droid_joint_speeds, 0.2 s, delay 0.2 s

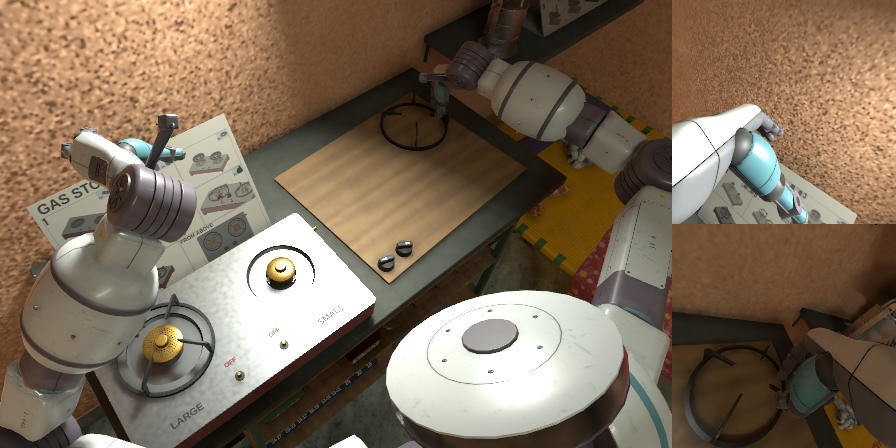R joints 134 59 -94 84 -117 72 -122, 898 -489 85, 1 0 -100, 87 -49 1, 16, tips 21 39 153, 30 77 154, 6 75 154. L joints 113 51 -32 124 42 -107 109, 737 280 412, 70 -38 -61, -55 -83 -11, 119, tips 21 13 152, 30 -130 154, 6 -130 154. Torso joints 289. Camera 64 254 1013, 52 -27 -81, -44 -90 2

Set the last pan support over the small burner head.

[-0.04, 0.00, -0.01, 0.02, -0.05, -0.04, 0.05, 0.96, 0.001, 0.013, 0.000, 0.000, -0.018, 0.000, 0.000, -0.017, 0.000, 0.00, 0.00, 0.00, 0.00, 0.00, 0.00, 0.00, 0.00, 0.000, 0.000, 0.000, 0.000, 0.000, 0.000, 0.000, 0.000, 0.000, 0.000]
